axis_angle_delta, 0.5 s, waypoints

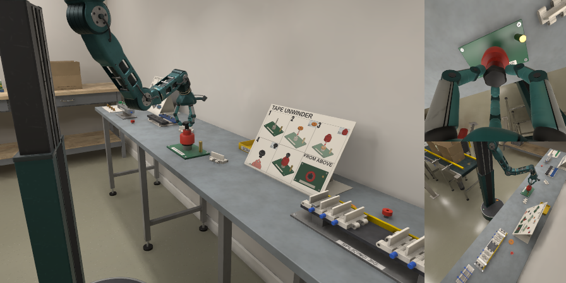R 460 346 151, 0 0 -100, -60 -80 0, 43, tips 0 -30 153, 26 15 152, -26 15 153. Base. Camera 160 -1123 517, 27 92 -30, 96 -28 0

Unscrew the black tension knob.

position: 0.0 0.0 0.2; rotation: 0.00 0.01 1.00 47.9; gripper: 2.5; thumb: 0.0 1.6 -0.6; index: -1.8 -1.1 -0.8; middle: 1.9 -1.1 -0.8
base: 0.0 0.0 0.0
